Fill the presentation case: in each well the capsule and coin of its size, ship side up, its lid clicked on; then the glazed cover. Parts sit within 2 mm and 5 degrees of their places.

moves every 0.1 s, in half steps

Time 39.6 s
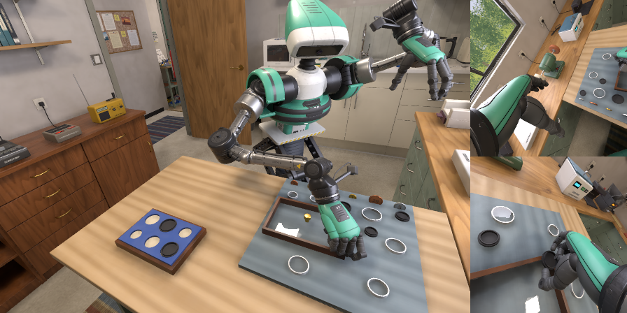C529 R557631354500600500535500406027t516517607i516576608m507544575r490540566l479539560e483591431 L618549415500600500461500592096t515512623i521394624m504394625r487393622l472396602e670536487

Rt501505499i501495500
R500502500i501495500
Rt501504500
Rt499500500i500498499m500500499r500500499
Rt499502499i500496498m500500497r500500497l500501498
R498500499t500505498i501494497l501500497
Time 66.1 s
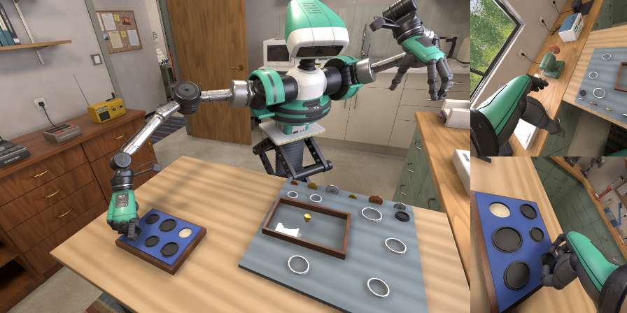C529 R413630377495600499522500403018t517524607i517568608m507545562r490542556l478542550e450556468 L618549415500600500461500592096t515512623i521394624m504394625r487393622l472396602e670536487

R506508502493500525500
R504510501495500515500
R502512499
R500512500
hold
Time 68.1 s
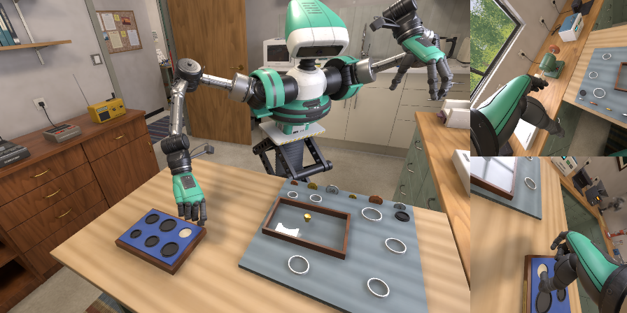C529 R462619378485599493554502416035t515512611i515581612m507543574r490540566l478539560e452539478 L618549415500600500461500592096t515512623i521394624m504394625r487393622l472396602e670536487

R612502504503476497500
R612502504504476495500e507496477
R612504504504476495500
R613504504503476497500
R613504504503478497500
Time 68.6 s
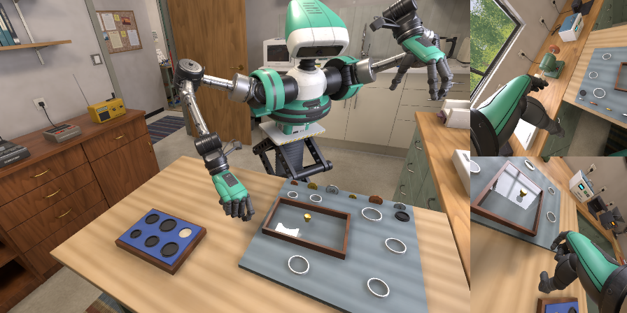C529 R492620379489599493571503430035t515512611i515581612m507543574r490540566l478539560e454538471 L618549415500600500461500592096t515512623i521394624m504394625r487393622l472396602e670536487

R613504504503478497500
R613504504503476497500
R613504504503476497500
R613504504503476497500
R613504504503476497500
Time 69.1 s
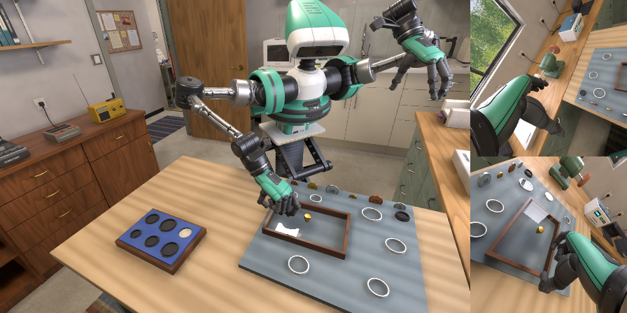C529 R523620380492599494585504447035t515512611i515581612m507543574r490540566l478539560e454550459 L618549415500600500461500592096t515512623i521394624m504394625r487393622l472396602e670536487

R604504502501480496500
R594502501501482498500
R598502502501482498500
R608504503502478499500
R616506503502476499500
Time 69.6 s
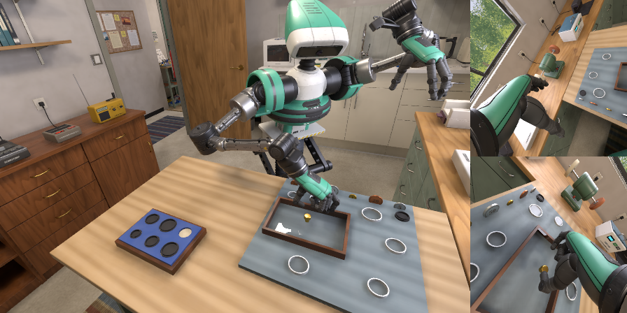C529 R550621380495600496593503464035t515512611i515581612m507543574r490540566l478539560e466589445 L618549415500600500461500592096t515512623i521394624m504394625r487393622l472396602e670536486

R617506506501476496500
R615506505501478496500
R612506504502478499500
R612506504502476499500
R611508506501476496500
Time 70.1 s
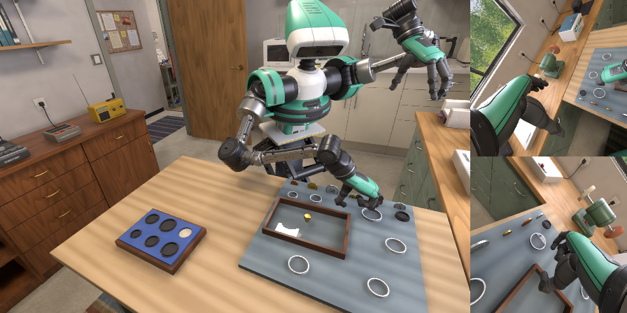C529 R581623381497600498599503485035t515512611i515581612m507543574r490540566l478539560e491600431 L618549415500600500461500592096t515512623i521394624m504394625r487393622l472396602e670536487

R612510504501478496500
R612512504501478496500
R607512505501478496500
R597514504501480496500
R577516502501484498500
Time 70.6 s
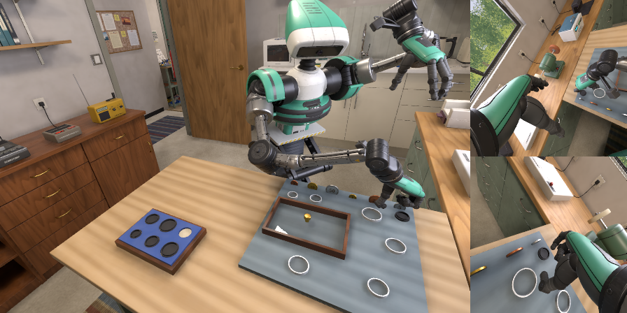C529 R609625382499600500600501505035t515512611i515581612m507543574r490540566l478539560e517600425 L618549415500600500461500592096t515512623i521394624m504394625r487393622l472396602e670536487

R554518501501490498500
R531516501501494498500
R513510500
R502504499
hold
R500502500
hold
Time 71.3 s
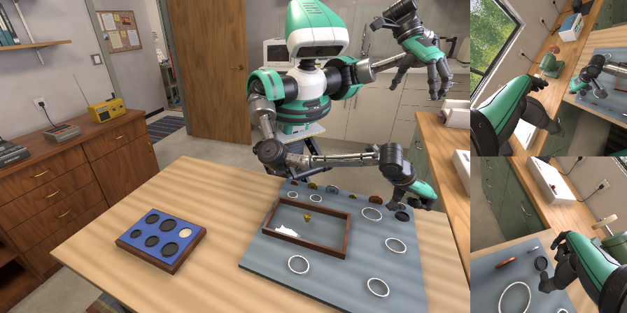C529 R615628382500600500600500509035t515512611i515581612m507543574r490540566l478539560e525600425 L618549415500600500461500592096t515512623i521394624m504394625r487393622l472396602e670536487

hold
R500524500
R500544500
R499546502
R500532500
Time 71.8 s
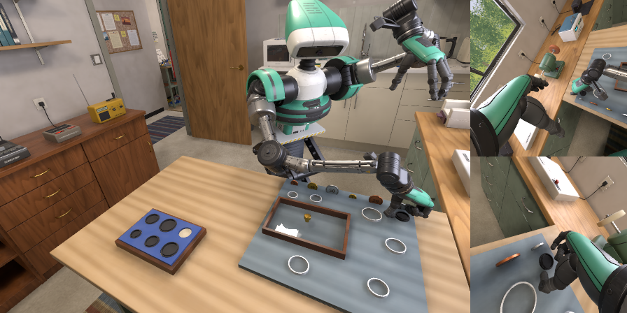C529 R615635382500600500600500509035t515512611i515581612m507543574r490540566l478539560e525602426 L618549415500600500461500592096t515512623i521394624m504394625r487393622l472396602e670536487

R500518500
hold
hold
hold
Rt501505496i501495496
R498504499
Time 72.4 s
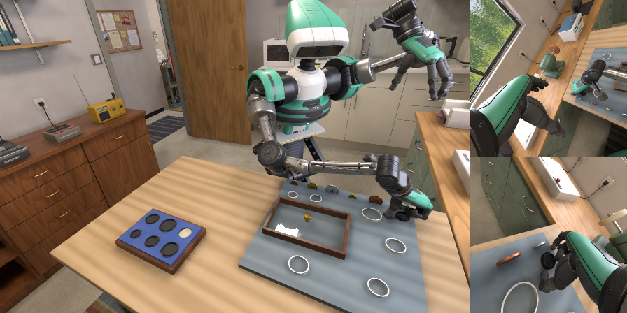C529 R615636382500600500600500509031t516515609i516578609m507543574r490540566l478539560e525602426 L618549415500600500461500592096t515512623i521394624m504394625r487393622l472396602e670536487

hold
Rt500504498i500497499
Rt501505499i501495500
R500502500t501505500i501495500
Ri501495500
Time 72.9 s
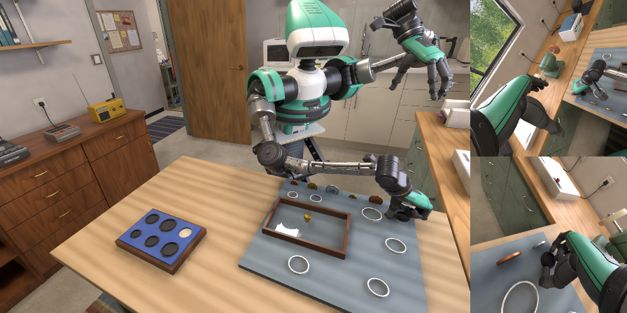C529 R615636382500600500600500509021t517522606i517571608m507543574r490540566l478539560e525602426 L618549415500600500461500592096t515512623i521394624m504394625r487393622l472396602e670536487

Rt500502500i500495500
Rt500498500i500498500
Rt499499499i500498499l501500499
Rt500502499i501497498m500500497r500500498l501501498
R498498501r500500497l501500497
R491480502500504500500t501505499i501495499m500500497e487488494
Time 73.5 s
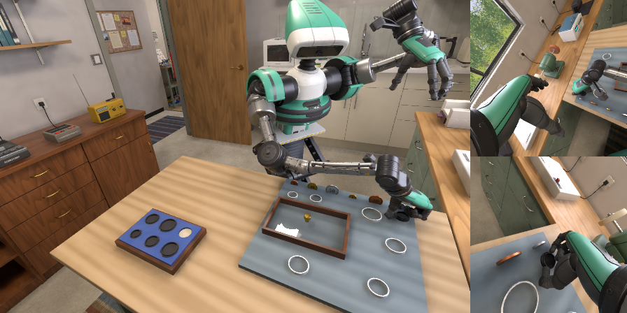C529 R615636382500600500600500509020t517521607i517569607m507543572r490541564l479539558e525602426 L618549415500600500461500592096t515512623i521394624m504394625r487393622l472396602e670536487

R479462500500510500500i501494498m500500497r500500497l500500498
R451454498500516500500t500505499i501492498m500500497r500500497l500500498
R420462497500524500500t499506498m500500497l500500498
R401470496501528498500m500500497r500500497l501501498
R395478496502528499500
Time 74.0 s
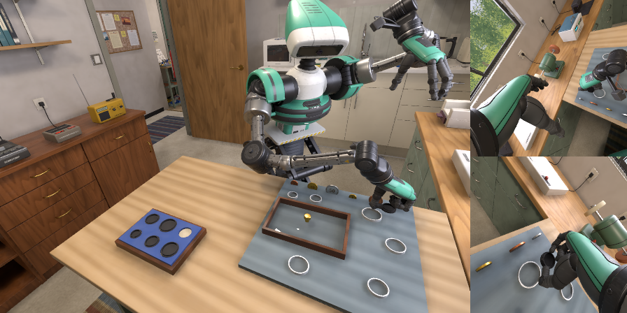C529 R599626381501600499600499492019t517522607i517569608m507543567r490540560l479540555e509602427 L618549415500600500461500592096t515512623i521394624m504394625r487393622l472396602e670536487

R393484495502528501500m500500497r500501497l500501498
R393486495501530502500
R391490495502530501500
R390492497502528501500m500501498r499501498l500501498
R390496497502528501500
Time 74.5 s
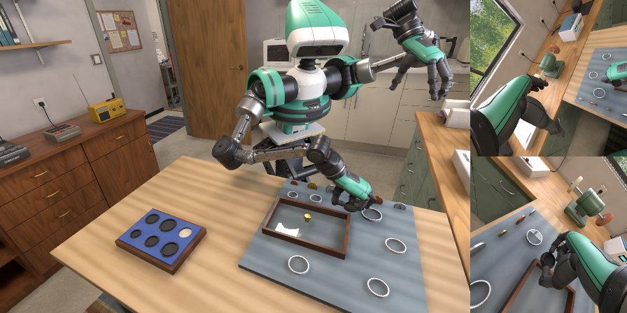C529 R571622380501600500594499465020t517522607i517569609m507544564r490541557l479541552e483599436 L618549415500600500461500592096t515512623i521394624m504394625r487393622l472396602e670536487

R391496495502528501500
R391498495502528501500e412442549
R393498495501528502500
R401500496501526502500
R409502496500524500500
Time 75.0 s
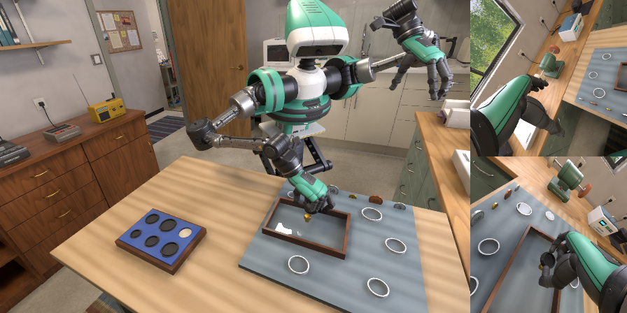C529 R542620379500600500582500442020t517522607i517569609m507544563r490542556l478542551e461583449 L618549415500600500461500592096t515512623i521394624m504394625r487393622l472396602e670536487

R421504498500522500500
R434502499502518501500e479330527
R436500498502516501500e499366523
R428500495500518500500
R414504495500524500500
